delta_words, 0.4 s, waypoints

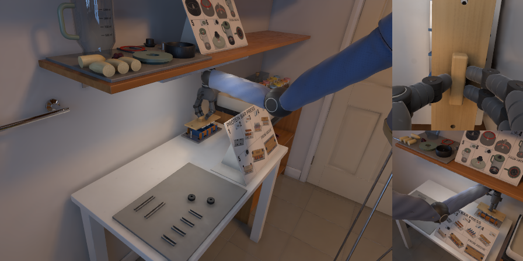R 85 613 1385, -2 100 3, -80 -3 59, 16, tips 0 -19 176, 15 20 178, -15 19 178. Base. Camera 732, 3 46 89, 100 -6 0

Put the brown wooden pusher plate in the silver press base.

R down 3 near 1 tipaway 0 close 15t500518493i500485494m500482493 B500500500
